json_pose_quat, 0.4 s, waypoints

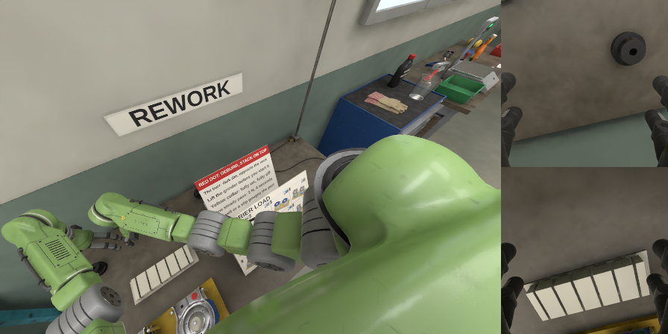R 494 172 142, 1 0 -100, -29 -96 0, 126, tips 18 -71 147, 18 71 147, -18 71 147, -18 -71 146. L 552 354 143, -1 0 -100, 30 95 0, 126, tips 19 71 147, 18 -71 147, -18 -71 147, -18 71 147. Base. Camera 94 -40 862, 49 -35 -80, -57 -82 0
{"right": {"position": [0.494, 0.172, 0.142], "rotation": [0.001, 0.989, -0.146, 0.005], "gripper": 0.126, "thumb": [0.018, -0.071, 0.147], "index": [0.018, 0.071, 0.147], "middle": [-0.018, 0.071, 0.147], "ring": [-0.018, -0.071, 0.146]}, "left": {"position": [0.552, 0.354, 0.143], "rotation": [0.004, -0.150, -0.989, 0.000], "gripper": 0.126, "thumb": [0.019, 0.071, 0.147], "index": [0.018, -0.071, 0.147], "middle": [-0.018, -0.071, 0.147], "ring": [-0.018, 0.071, 0.147]}, "base": [0.000, 0.000, 0.000]}

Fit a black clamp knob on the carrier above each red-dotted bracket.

{"right": {"position": [0.497, 0.171, 0.141], "rotation": [0.001, 0.989, -0.146, 0.004], "gripper": 0.125, "index": [0.018, 0.070, 0.147], "ring": [-0.018, -0.070, 0.147]}, "left": {"position": [0.554, 0.352, 0.142], "gripper": 0.125, "ring": [-0.018, 0.070, 0.147]}, "base": [0.008, -0.010, 0.003]}
